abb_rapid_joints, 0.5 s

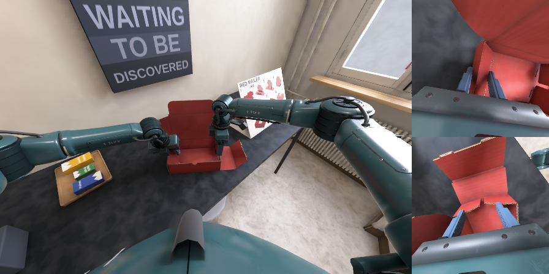R joints 86 23 -99 77 -92 78 -33, 533 -101 74, 3 0 -100, -100 4 -3, 69. L joints 79 34 -97 94 -113 61 -114, 535 107 46, 32 -16 -93, -2 -99 16, 33. Torso joints 323. Base. Camera 109 -7 517, 74 -6 -67, -9 -100 0
T_ROB_R: MoveAbsJ [86.2,23.0,-98.6,77.4,-92.5,78.3,-32.7], vmax, fine, tool0;
T_ROB_R: g_MoveTo 68.6;
T_ROB_L: MoveAbsJ [79.3,33.9,-97.0,93.5,-113.2,61.2,-113.6], vmax, fine, tool0;
T_ROB_L: g_MoveTo 33.3;
Set_torso [322.6];
Set_base [0.0,0.0,0.0];

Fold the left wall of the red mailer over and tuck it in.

T_ROB_R: MoveAbsJ [84.5,22.1,-99.2,75.0,-92.0,77.8,-34.3], vmax, fine, tool0;
T_ROB_R: g_MoveTo 70.1;
T_ROB_L: MoveAbsJ [76.6,32.0,-103.3,98.6,-144.6,62.6,-94.3], vmax, fine, tool0;
T_ROB_L: g_MoveTo 0.1;
Set_torso [321.4];
